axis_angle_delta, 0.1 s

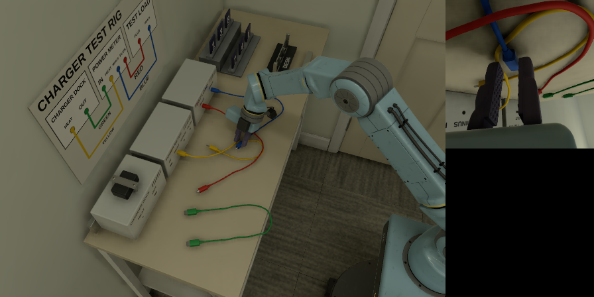R 640 -180 23, 13 39 -91, -94 33 1, 18. Camera 427 465 967, 23 -52 -82, -93 -36 -3

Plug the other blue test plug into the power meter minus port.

position: 0.2 0.2 -0.4; rotation: -0.04 -1.00 0.08 0.1
